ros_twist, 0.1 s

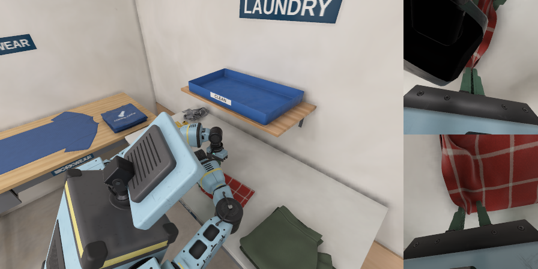R 499 107 14, 5 -3 -100, 21 -98 4, 26. L 633 141 48, -4 -10 -99, -21 97 -9, 2. Base. Camera 123 -463 860, 46 66 -59, 80 -60 -6

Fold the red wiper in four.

right_twist: {linear: {x: 0.000, y: -0.005, z: 0.001}, angular: {x: -0.06, y: 0.04, z: 0.01}}
right_gripper: {position: 0.018}
left_twist: {linear: {x: 0.000, y: 0.000, z: 0.000}, angular: {x: 0.00, y: 0.00, z: 0.00}}
left_gripper: {position: 0.000}
cmd_vel: {linear: {x: 0.000, y: 0.000}, angular: {z: 0.00}}
